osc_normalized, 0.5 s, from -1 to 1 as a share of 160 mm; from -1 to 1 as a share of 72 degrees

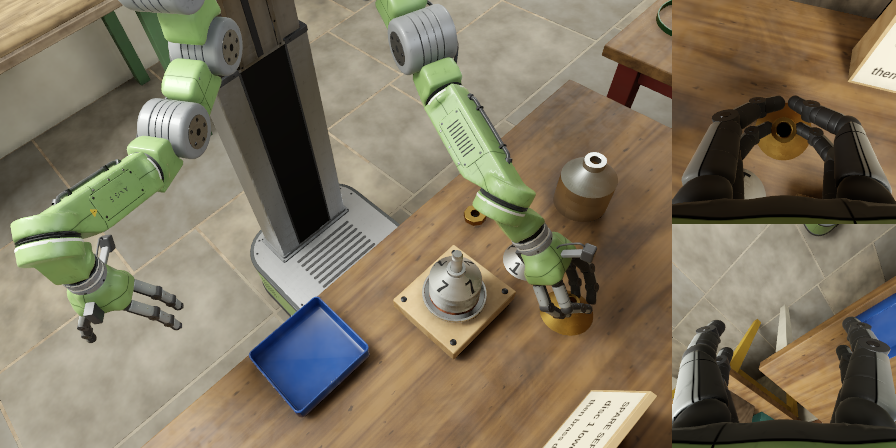R 299 -556 158, 0 0 -100, 59 81 0, 126, tips 18 -74 147, 18 74 147, -18 74 147, -18 -74 147. L 774 33 55, 63 16 -76, 24 -97 0, 2, tips 19 12 143, 18 -7 142, -18 -20 146, -18 21 146. Base. Camera 889 -472 943, -50 29 -81, 66 74 -14

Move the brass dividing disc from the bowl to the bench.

[-0.002, -0.001, 0.000, 0.000, 0.000, 0.000, -1.00, 0.000, 0.000, 0.000, 0.000, 0.000, 0.000, 0.000, 0.000, 0.000, 0.000, 0.000, 0.000, -0.007, 0.001, -0.009, 0.000, 0.000, 0.000, 0.97, 0.000, 0.000, 0.000, 0.000, 0.000, 0.000, 0.000, 0.000, 0.000, 0.000, 0.000, 0.000, 0.000, 0.000, 0.000]
